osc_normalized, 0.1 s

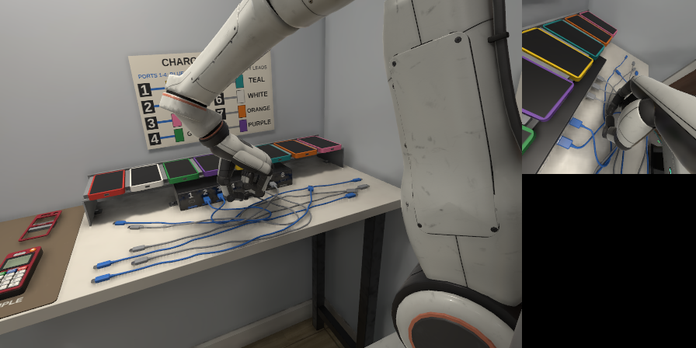R 556 72 26, 14 10 -99, -3 -99 -10, 0, tips 22 58 153, 27 75 157, 9 64 88, -14 62 78, -32 60 71. Base. Camera -71 268 343, 87 -34 -36, -39 -92 -7

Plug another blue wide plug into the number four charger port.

[0.038, 0.007, -0.014, 0.000, 0.000, 0.000, 1.00, 0.000, 0.000, 0.000, 0.000, 0.000, 0.000, 0.000, -0.002, 0.010, 0.000, -0.004, 0.010, 0.000, -0.002, 0.007, 0.000, 0.000, 0.000]
